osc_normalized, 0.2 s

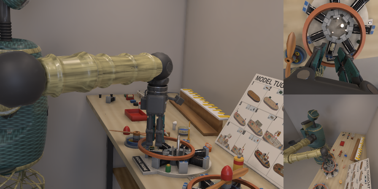R 555 -403 79, 0 1 -100, -35 -94 -1, 37. Camera 287 -1454 457, 20 96 -21, 98 -20 4

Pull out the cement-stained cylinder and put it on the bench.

[-0.002, -0.002, -0.121, 0.000, 0.000, 0.000, 0.35]
